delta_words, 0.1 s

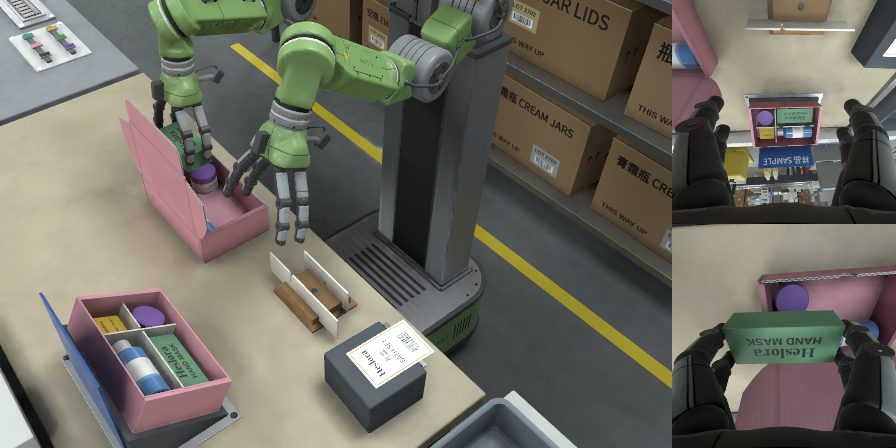R -306 851 1098, -8 99 -12, 59 -5 -81, 116, tips 18 -67 147, 18 66 147, -18 66 147, -18 -66 147. L -116 754 791, -29 90 -31, 62 -7 -78, 126, tips 18 74 147, 18 -74 147, -18 -74 147, -18 74 147. Base. Camera 977, 0 70 71, 100 0 0

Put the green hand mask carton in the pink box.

R right 39 down 3 near 38 tipleft 1 close 15t500508502i500487503m500487503r500514503 L right 0i500500500 B500500500
